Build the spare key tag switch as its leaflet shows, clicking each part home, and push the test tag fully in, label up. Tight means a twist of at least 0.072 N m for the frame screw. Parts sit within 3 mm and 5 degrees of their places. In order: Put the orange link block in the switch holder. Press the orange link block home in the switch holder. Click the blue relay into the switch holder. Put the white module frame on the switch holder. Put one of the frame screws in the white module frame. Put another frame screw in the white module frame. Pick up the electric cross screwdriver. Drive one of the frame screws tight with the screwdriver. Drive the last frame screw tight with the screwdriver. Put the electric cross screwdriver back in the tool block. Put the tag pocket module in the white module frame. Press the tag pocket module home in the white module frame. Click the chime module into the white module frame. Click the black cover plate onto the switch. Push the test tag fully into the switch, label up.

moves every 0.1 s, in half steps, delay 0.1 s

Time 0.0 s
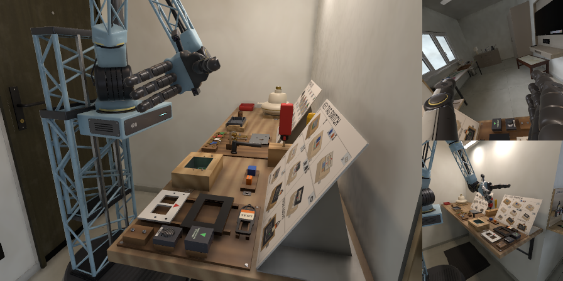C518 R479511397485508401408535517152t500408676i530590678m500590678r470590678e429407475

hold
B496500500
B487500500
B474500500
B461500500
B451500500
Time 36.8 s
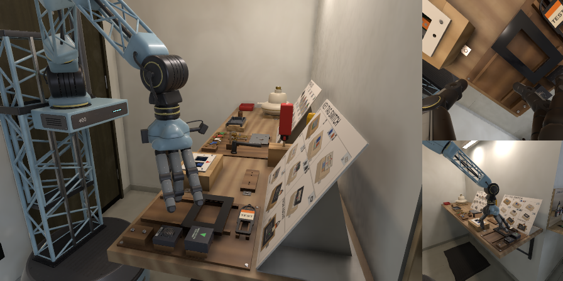C518 R472578405500600501531501405094t500435676i530624657m500553678r470619662e394441457

R463510400500554500500t500510500m500488487
R466510403500554500500t500510500m500489485
R471510416497546500500t500509500m500490490
R479514440497532500500t500510496m500490495e500528477
R489512466497518500500t500511490m500490498
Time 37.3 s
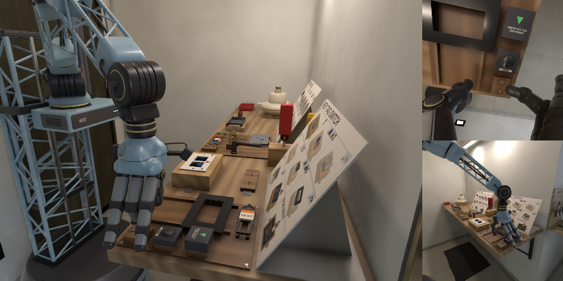C518 R462581378500600500479500402060t500448676i530624657m500532661r470619662e394451448

Rt500511485m500490499
R502500499t500510486m500489500
Rt500510490m500495500
R500500500500500500500t500508495m500495500
Rt500507499m500498500
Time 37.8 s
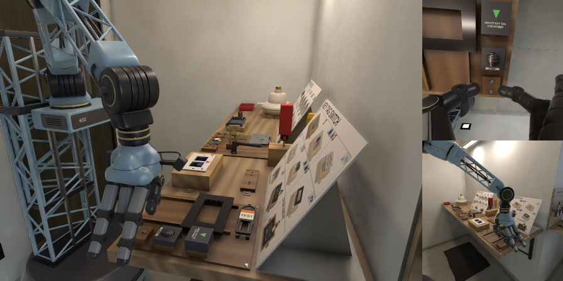C518 R461582375500600500474500403030t500466658i530624657m500519660r470619662e395452447

Rt500506501
Rt500506501
Rt500506500
Rt500506500
Rt500505500
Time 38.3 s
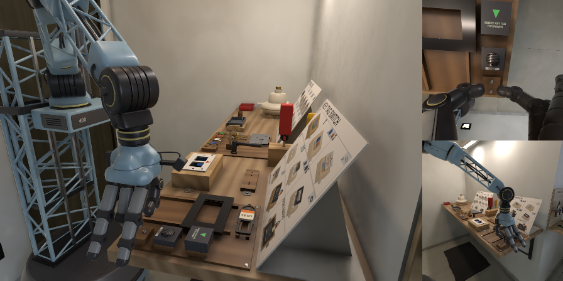C518 R461582375500600500474500403020t500474658i530624657m500518660r470619662e394452447

Rt500505500
R500510500t500501499m500497499r500505495
R500520500t500501500m500499500r500506495
R499528498
R499528498t500502500m500501500r500503497
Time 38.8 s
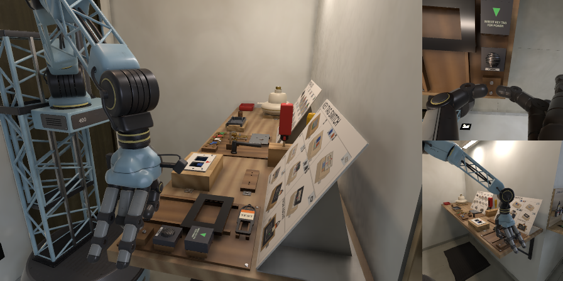C518 R462585375500600500474500403014t500479658i530624657m500516660r470621661e395454446

R498524501r500503497
R500516500m500501500
R500508500r500502498
hold
Rt500501500m500499500
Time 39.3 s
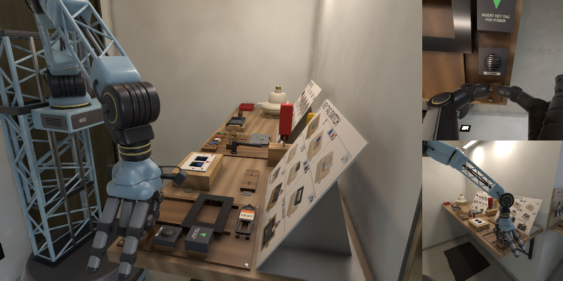C518 R461590375500600500474500403013t500480658i530624657m500517660r470625657e396456445

Rt500505500m500495500
hold
Rm500495500
Rt500504500m500495500
Rt500499500m500495500
Rm500495500
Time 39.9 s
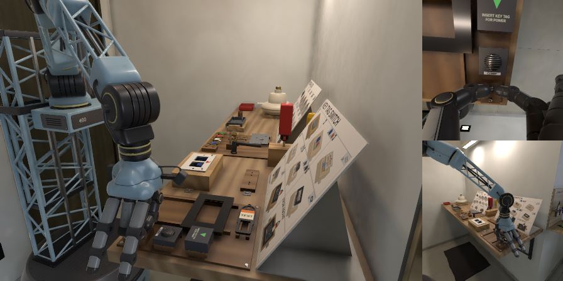C518 R461590375500600500474500403002t500485658i530624657m500511660r470625657e396456446

Rt500501499m500498499r500499501
Rt500503498i500495504m500497497r500495505
Ri500493506r500493506
Rt500505498i500492506m500496498r500493506
Ri500492506m500495498r500493505
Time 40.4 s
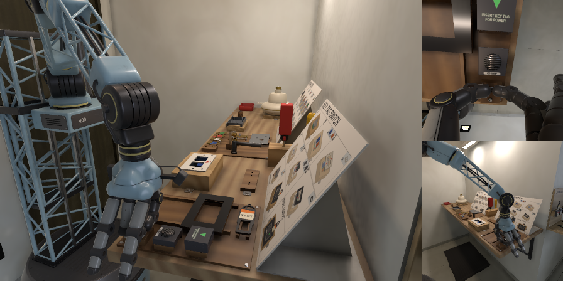C518 R461590375500600500474500403002t500484657i530619661m500509659r470620661e396456445

Rt500505498i500492506r500492506
R500500500t500505498i500492505m500493497r500492506
R500486500i500492505r500492505
R501468504i500492505m500493496r500492505
R507452522500492500500i500492505r500493504
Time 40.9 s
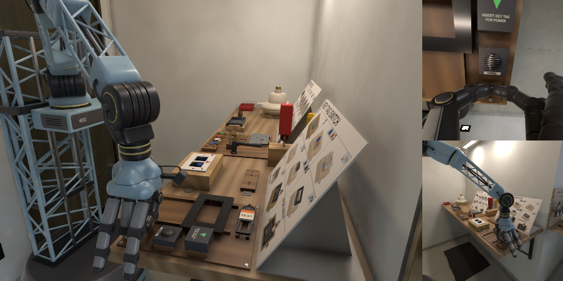C518 R461589375500600500474500403001t500485658i530608669m500510660r470610669e396456446

R515450546501482502500t500505497i500492504r500492504
R523464573501474502500i500491504e494458532
R530480593500468500500i500493503r500494503e497458535
R532488601500464500500r500494503e502460536
R535490604501462502500e505464536
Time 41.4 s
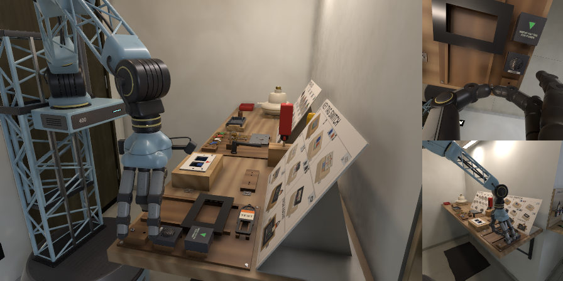C518 R467579392500600499495499400001t500485658i530596675m500509660r470599675e395443456

R535492604501462502500e507470535
R535490602500464500500e506472534
R535490602500464500500
R533490603503462500500
R533490603503462500500
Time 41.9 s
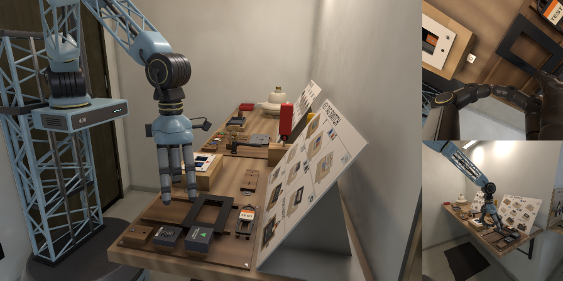C518 R476576419500600499530499404001t500485658i530595676m500509660r470595676e397435465

R532490601501464502500
R535490602500464500500e511484527
R535490602500464500500
R532490601503464500500
R533490603503464500500
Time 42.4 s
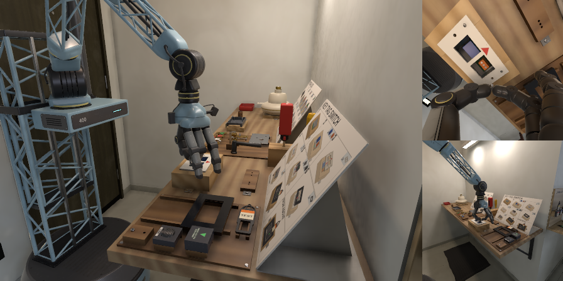C518 R484574447500600499560499420001t500485658i530595676m500509660r470595676e400430474

R533492598500464500500
R530496593500466500500e517496519
R523506570503474500500
R514514545503484500500
R506514521
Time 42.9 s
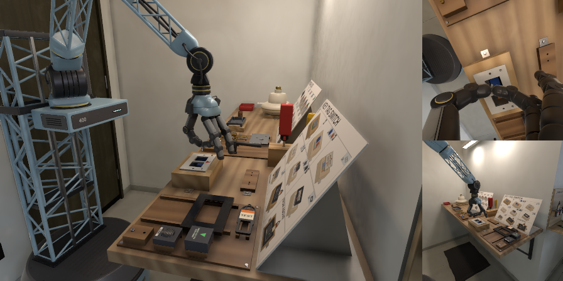C518 R492573469500600500581500441001t500485658i530595676m500509660r470595676e405429479

R502504509500498500500
hold
hold
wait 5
R500502500
R501506502
